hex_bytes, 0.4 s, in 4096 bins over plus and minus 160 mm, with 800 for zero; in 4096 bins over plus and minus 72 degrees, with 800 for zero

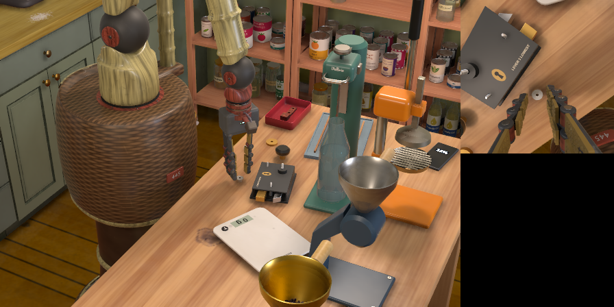R 16 1074 1634, 1 100 0, -91 1 -41, 31. Camera 1116, 0 53 85, 100 1 0

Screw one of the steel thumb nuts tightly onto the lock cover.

8087F98CF800800800C2E
